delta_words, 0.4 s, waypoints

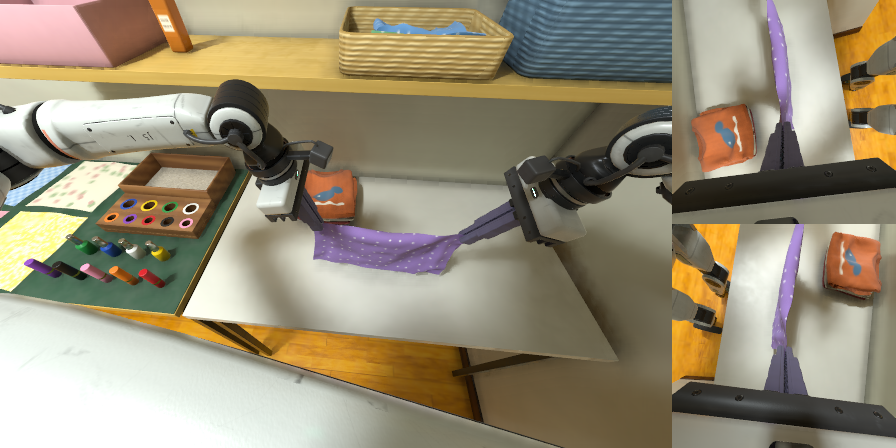R 272 378 264, -26 95 19, 10 -17 98, 3. L -42 378 297, 28 95 12, -11 16 -98, 2. Base. Head 14 52. Camera 1361, 0 79 62, 100 0 0

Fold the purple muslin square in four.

R right 3 up 14 away 36 tipaway 2 close 3 L right 3 up 12 away 36 tipaway 3 tipright 1 close 2 B500500500
